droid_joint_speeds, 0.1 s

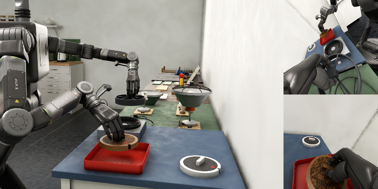R joints 5 37 -33 128 -18 -99 102, 393 -285 109, 40 0 -92, 46 -87 20, 10, tips 15 33 124, 21 57 126, 3 57 125, -12 56 122, -27 53 109. L joints 77 47 -84 70 -60 76 97, 496 253 169, 0 0 -100, 14 99 0, 34, tips 15 -22 124, 22 -71 125, 4 -72 125, -13 -65 121, -28 -67 109. Torso joints 397. Base. Camera 316 -1291 461, 16 97 -19, 99 -16 2

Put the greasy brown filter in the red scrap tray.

[-0.02, 0.02, 0.01, -0.01, 0.01, 0.03, 0.01, 1.00, 0.000, 0.000, 0.000, 0.000, 0.000, 0.000, 0.000, 0.000, 0.000, 0.000, 0.000, 0.000, 0.000, 0.000, 0.000, 0.00, 0.00, 0.00, 0.01, 0.00, 0.00, 0.01, 0.80, 0.000, 0.000, 0.000, 0.000, 0.000, 0.000, 0.000, 0.000, 0.000, 0.000, 0.000, 0.000, 0.000, 0.000, 0.000, 0.000, 0.000, 0.000, 0.00]
